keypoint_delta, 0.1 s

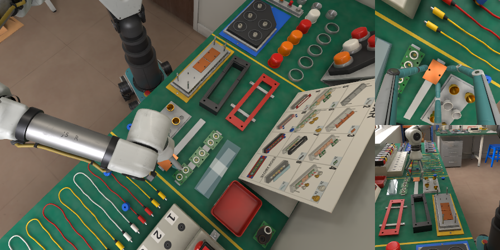R -81 689 139, 0 100 0, -77 1 64, 54, tips 0 -35 199, 27 17 199, -28 17 199. Base. Camera 1483, -1 93 36, 100 1 0

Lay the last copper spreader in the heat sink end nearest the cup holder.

R500491500488501510511501491t500507499i497495499m504494499 B500500500
